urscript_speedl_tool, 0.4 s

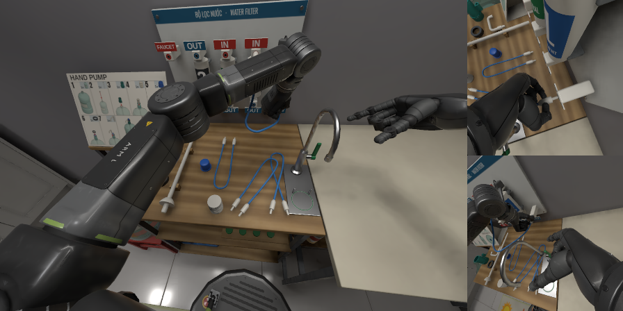R 280 236 277, -86 52 -3, 14 28 95, 72, tips 15 -12 123, 15 106 124, 6 44 74, -10 40 66, -21 39 60. L 148 336 499, 48 81 33, 87 -50 -4, 3, tips 16 -34 107, 18 -57 110, 7 -46 62, -10 -44 56, -22 -42 50. Base. Head 18 39. Camera 481, -4 75 66, 100 6 0

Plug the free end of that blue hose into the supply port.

speedl(in_tool([0.000, -0.001, 0.000, 0.00, 0.00, 0.00]), a=5) # right
rq_move(65) # right
set_thumb([0.000, 0.000, 0.000]) # right
set_index([0.000, 0.000, 0.000]) # right
set_middle([0.000, 0.000, 0.000]) # right
set_ring([0.000, 0.000, 0.000]) # right
set_little([0.000, 0.000, 0.000]) # right
speedl(in_tool([0.013, -0.002, 0.005, 0.00, 0.00, 0.00]), a=5) # left
rq_move(255) # left
set_thumb([0.001, -0.010, -0.008]) # left
set_index([0.002, 0.010, -0.010]) # left
set_middle([0.000, 0.002, 0.000]) # left
set_ring([0.000, 0.000, 0.000]) # left
set_little([0.000, 0.000, 0.000]) # left
set_base([-0.001, 0.000, 0.000])
set_head([0.00, 0.00])
